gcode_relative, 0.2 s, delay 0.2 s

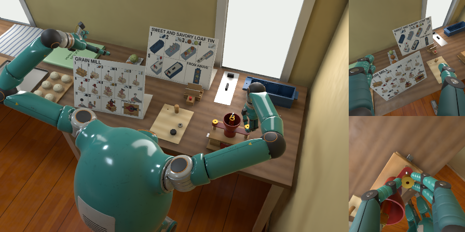R 504 -322 166, -3 0 -100, -65 -76 2, 16, tips 0 -18 145, 12 16 146, -12 16 146. L 342 366 512, 79 -7 -61, -22 -96 -18, 126, tips 0 75 145, 12 -74 147, -12 -74 147. Base. Camera -409 -516 1338, 53 35 -77, 51 -86 -4

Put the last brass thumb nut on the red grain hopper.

T1 G91 G1 X2.2 Y-0.6 Z-10.3 A-0.3 B0.4 C-0.1 S1.7
